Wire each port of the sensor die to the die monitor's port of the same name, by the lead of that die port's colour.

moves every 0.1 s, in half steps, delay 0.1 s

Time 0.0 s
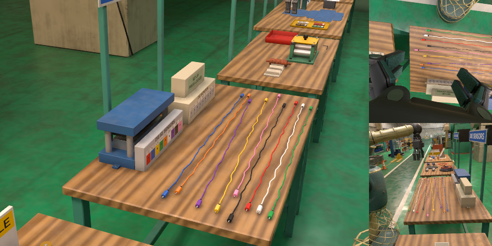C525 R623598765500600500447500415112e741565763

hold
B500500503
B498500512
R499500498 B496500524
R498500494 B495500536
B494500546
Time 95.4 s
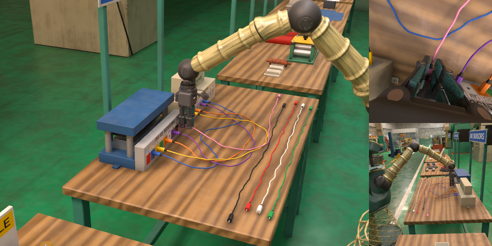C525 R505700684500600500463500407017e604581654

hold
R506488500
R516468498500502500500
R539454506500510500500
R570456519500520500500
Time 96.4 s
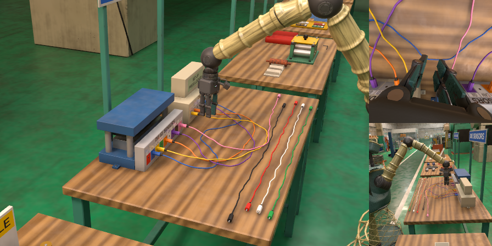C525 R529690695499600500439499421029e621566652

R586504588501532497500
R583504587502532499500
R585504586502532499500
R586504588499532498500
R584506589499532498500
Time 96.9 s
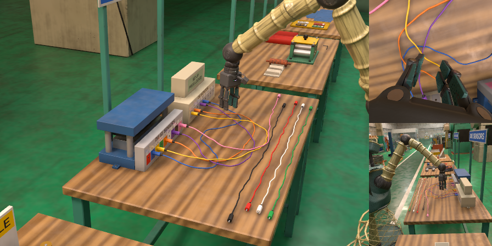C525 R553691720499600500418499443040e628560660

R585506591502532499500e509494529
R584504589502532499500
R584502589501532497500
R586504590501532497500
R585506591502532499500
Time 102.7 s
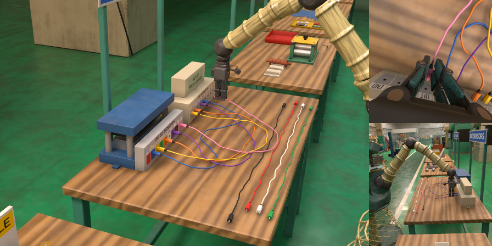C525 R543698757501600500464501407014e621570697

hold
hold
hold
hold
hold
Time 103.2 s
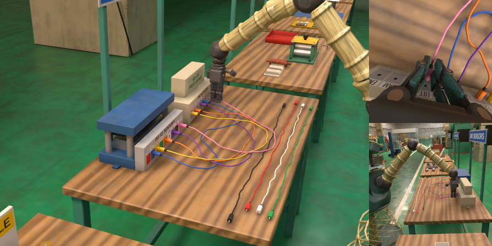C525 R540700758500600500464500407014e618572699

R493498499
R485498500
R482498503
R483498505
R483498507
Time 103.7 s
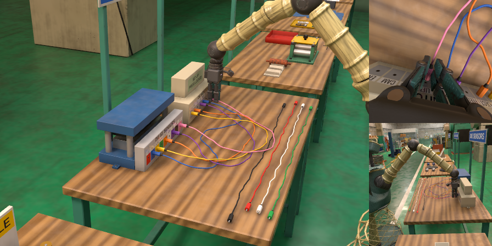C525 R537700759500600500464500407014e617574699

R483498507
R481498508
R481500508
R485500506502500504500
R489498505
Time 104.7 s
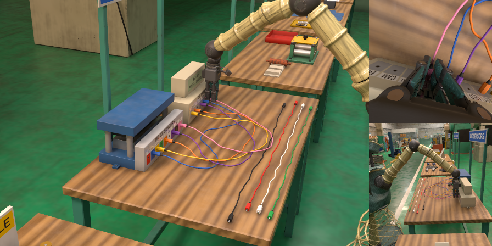C525 R535700760500600500464500407014e615575700

hold
hold
R501498497500498500512
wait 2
R502498499
R506488500500502500500
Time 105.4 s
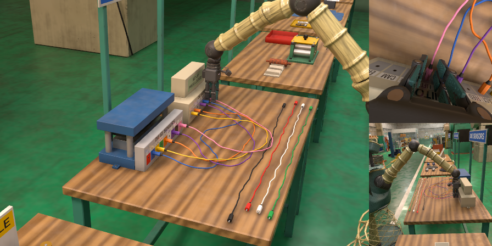C525 R535700759500600500465500406026e615575700

R516468496
R537456500500508500500
R567454510500522500500
R588466516500534500500e543458474
R598482518500542500500e535464470
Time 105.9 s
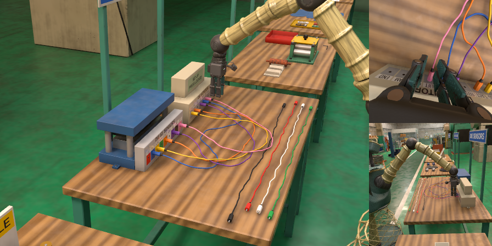C525 R543693760500600500456500410026e622569697

R601496515500548500514e531470470
R600502507499550498500e525476466
R598504501499552498500e518480465
R595506500499552498500e513482464
R595506500499552498500
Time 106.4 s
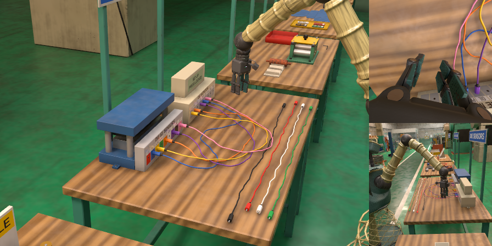C525 R570691764499600500422499438040e631560689

R595508500499552498500
R594506498499552498500
R596506497499554498500
R595506500501552497500
R593508501501552497500
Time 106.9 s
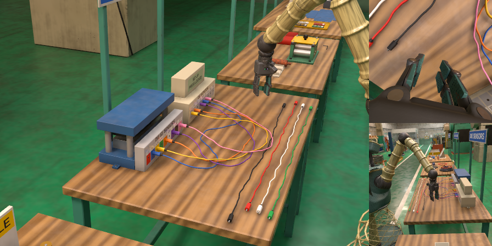C525 R597693764499600499401499485040e635556681

R591508500499550498500
R582506499500544500500
R567504501500536500500
R548502500499526498500
R528502499499516498500
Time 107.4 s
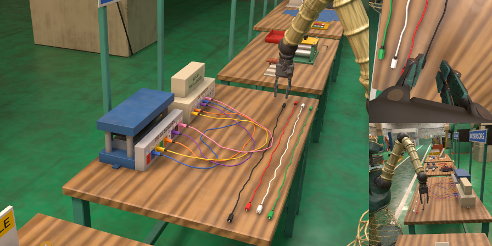C525 R620695764499600500404499528040e637555678

hold
hold
hold
hold
hold
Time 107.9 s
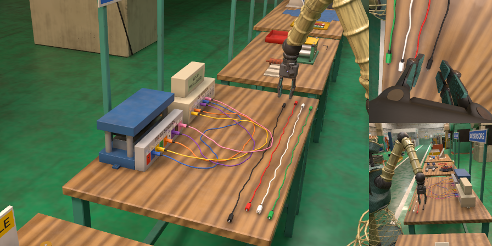C525 R623695764499600500406500535040e637555678

R500498500
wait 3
R500518500502500499488
R500536500e482514520
R498552501
R498558501
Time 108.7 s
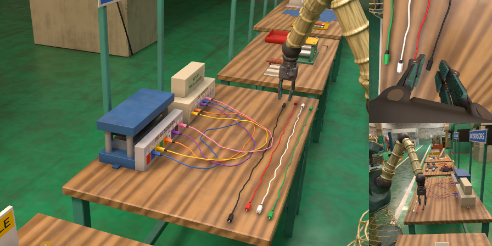C525 R623699765500600500406500535028e635556680

R500546500
R501530497
R501512497
R502502499
hold
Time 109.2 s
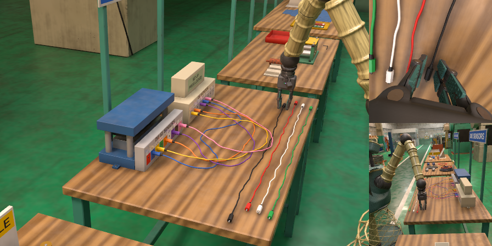C525 R623710765500600500406500535028e632559688

hold
R499498498500500500472
hold
hold
hold
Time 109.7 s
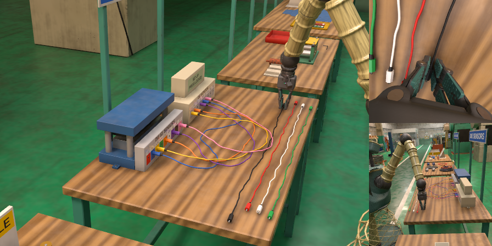C525 R623710765500600500406500535013e632559688

R500496500
R496478502500498500500
R488456503500492500500
R470438506500480500500
R453434513500466500500
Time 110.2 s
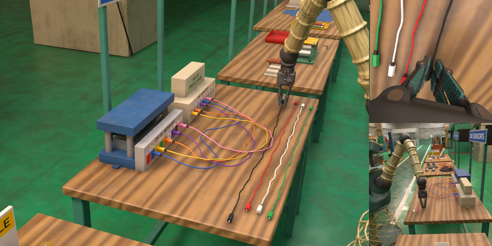C525 R619701766500600501404500527013e634557683

R438456517500456500500
R425480522500448500500
R421496524500444500500
R420498522500444500500
R422498521501444502500
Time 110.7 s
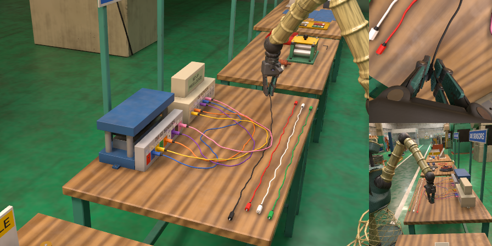C525 R601695771501600500401501484013e636557686

R422498521501444502500
R422498521501444502500e495514545
R422498521501444502500e493516546
R420498520501444502500e494520550
R422498521501446502500e495522552
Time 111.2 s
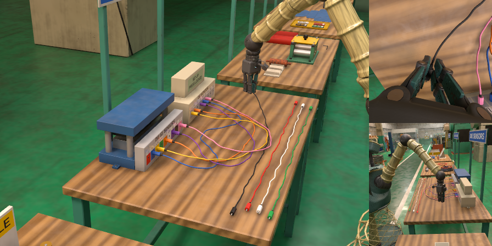C525 R579695776501600500424501435013e634561699

R420500522501446502500e491526553
R418504522501448502500e485532554
R419514524501458502500e473542550
R426526524501472502500
R445526518
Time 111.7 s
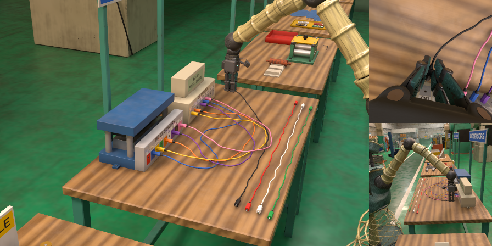C525 R557697783500600500461500408013e629569713

R468520511501498502500
R487506505501500502500
hold
hold
R502496495
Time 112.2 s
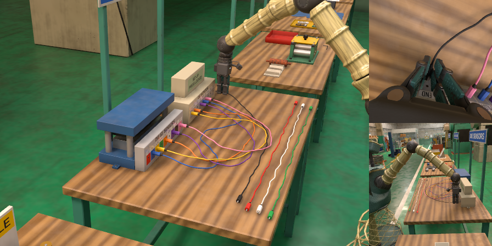C525 R550701786500600500464500407013e624575717

hold
hold
hold
hold
hold
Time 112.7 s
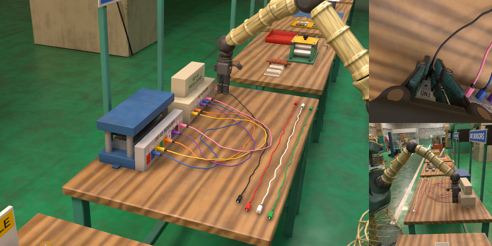C525 R550701785500600500464500407013e624576717

hold
hold
hold
hold
hold
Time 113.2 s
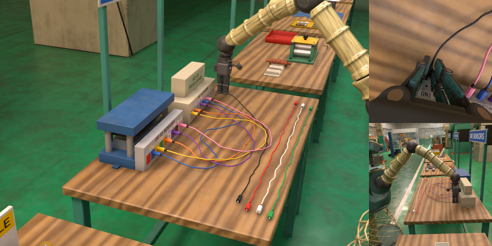C525 R550701785500600500464500407013e624576717

hold
R491502499
R483500496
R482498499
R484496504
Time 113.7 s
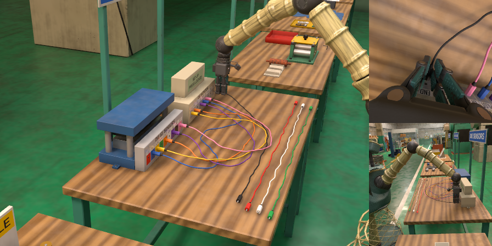C525 R548701785500600500464500407013e623577717

R485498506
R481500508
R476500510
R478502509
hold
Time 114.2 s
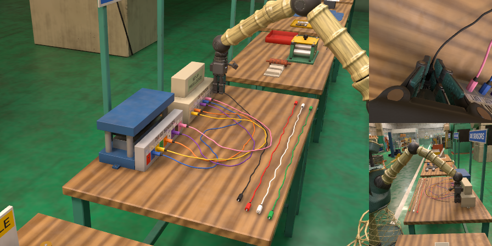C525 R545701786501600500464500407013e621579718

hold
R493502503
R498502501
R500502500
R502502499
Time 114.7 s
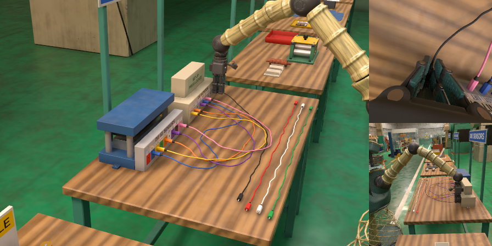C525 R545701786501600500464500407013e620579718

hold
hold
R500500500
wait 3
R500500500500500500512
hold
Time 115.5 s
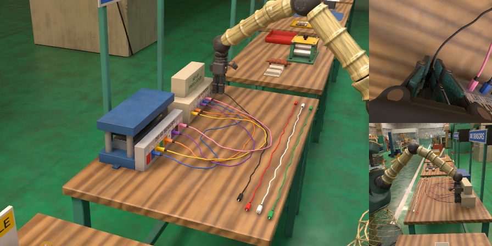C525 R545701786500600500464500407014e621579718

hold
hold
R505488496
R513470488500498500500
R525456470500492500500
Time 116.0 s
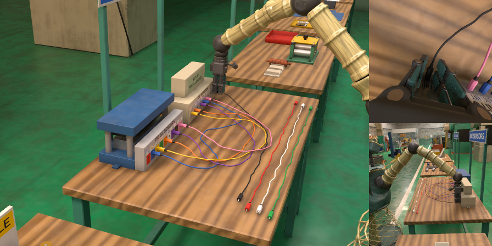C525 R545700786500600500464500407026e621578718

R538454439500480500500
R543462409500470500500
R536476386500466500500
R523488372502466499514
R509496369502470499500
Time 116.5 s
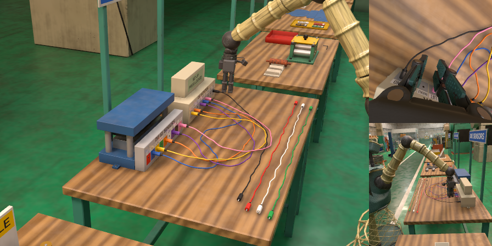C525 R554691765499600500487500401026e634564707

R499502371499474498500
R495508377497476499500
R492510376497474499500
R495502370497474499500
R496498368498476501500
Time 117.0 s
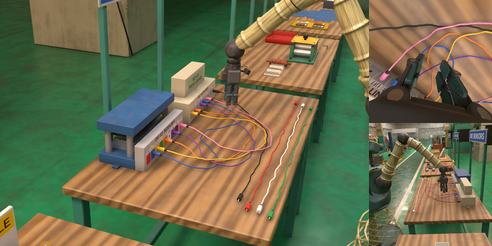C525 R554692729500600501513501401040e638557692

R495502370498476501500
R495504370499474498500
R495504370499474498500e503492443
R495502370498476501500e501494445
R495502370498476501500
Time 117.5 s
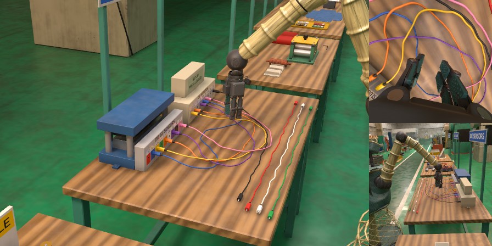C525 R554693693500600501536501407040e640553676

R495502370498476501500
R495504370497474499500
R494502369497474499500
R493502371498476501500
R493502371498476501500
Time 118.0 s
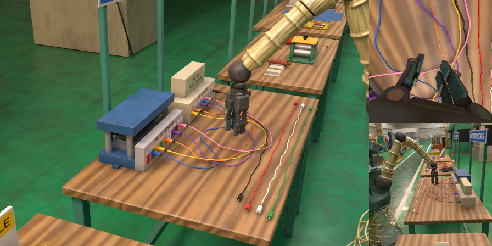C525 R553694657500600501558501418040e640553661

R495502370498476501500
R495504370498474501500e493512445
R493502371498474501500
R495502370497476499500
R493502371497476499500
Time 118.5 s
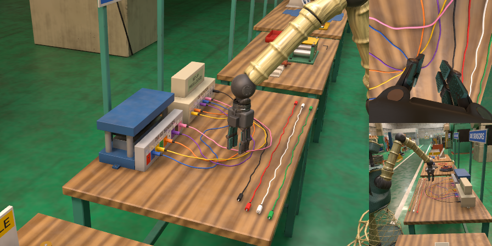C525 R552695622500600501576501434040e639555644

R494504373498476501500
R495504370498476501500
R494502375498476501500e487524443
R493502382498476501500
R496502400498480501500
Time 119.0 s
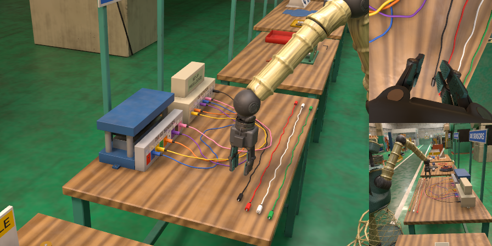C525 R551696587500600501589500454040e636561628

R497500428498486501500
R497500456498492501500
R498500479
hold
R499498503500500500500
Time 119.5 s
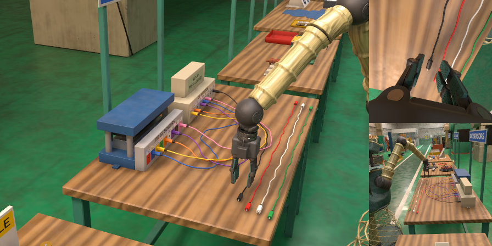C525 R550696572500600500593500462040e634565621

hold
hold
R500516500500500500489
R500536500
R500552500500498500500
